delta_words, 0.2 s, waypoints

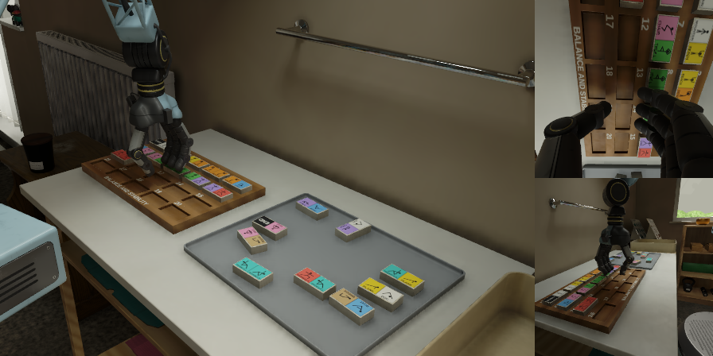R -251 527 1152, 3 100 3, 73 -4 69, 40, tips 0 -33 175, 30 31 178, 0 30 178, -30 31 178. Camera 1365, 1 44 90, 100 -1 0

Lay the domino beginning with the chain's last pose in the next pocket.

R right 43 near 48 tipaway 0t500500500i500500500m500500500r500500500
